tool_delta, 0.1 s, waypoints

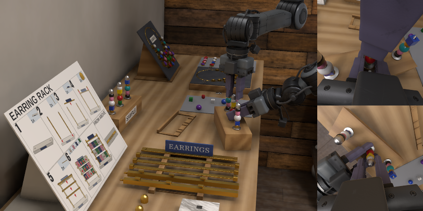R 245 513 1422, 0 100 0, -79 0 61, 24. L 244 580 1422, -80 50 33, 38 0 92, 26. Base. Camera 655, 0 36 93, 100 -1 0

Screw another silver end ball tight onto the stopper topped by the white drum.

R501500500500500419500 L500500500500499500474 B500500500
